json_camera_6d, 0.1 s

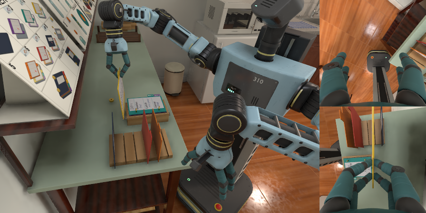R -158 -132 757, 4 90 43, -99 10 -10, 0, tips 19 -6 130, 19 7 131, -19 6 131, -19 -6 131. L 130 186 530, -5 78 62, -67 -49 56, 112, tips 19 66 131, 19 -66 131, -19 -66 131, -19 66 131. Base. Camera 1449, 6 -78 -62
{"right": {"position": [-0.158, -0.132, 0.757], "rotation": [0.135, 0.422, -0.897, -0.990, 0.098, -0.103], "gripper": 0.000, "thumb": [0.019, -0.006, 0.130], "index": [0.019, 0.007, 0.131], "middle": [-0.019, 0.006, 0.131], "ring": [-0.019, -0.006, 0.131]}, "left": {"position": [0.130, 0.186, 0.530], "rotation": [-0.742, 0.386, -0.547, -0.668, -0.493, 0.558], "gripper": 0.112, "thumb": [0.019, 0.066, 0.131], "index": [0.019, -0.066, 0.131], "middle": [-0.019, -0.066, 0.131], "ring": [-0.019, 0.066, 0.131]}, "base": [0.000, 0.000, 0.000]}

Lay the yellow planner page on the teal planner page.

{"right": {"position": [-0.135, -0.138, 0.795], "rotation": [-0.103, 0.299, -0.949, -0.977, 0.149, 0.153], "gripper": 0.000, "thumb": [0.019, 0.014, 0.118], "index": [0.019, -0.023, 0.110], "middle": [-0.019, -0.023, 0.110], "ring": [-0.019, 0.023, 0.110]}, "left": {"position": [0.130, 0.185, 0.530], "rotation": [-0.742, 0.386, -0.547, -0.668, -0.493, 0.558], "gripper": 0.112, "thumb": [0.019, 0.066, 0.131], "index": [0.019, -0.066, 0.131], "middle": [-0.019, -0.066, 0.131], "ring": [-0.019, 0.066, 0.131]}, "base": [0.000, 0.000, 0.000]}
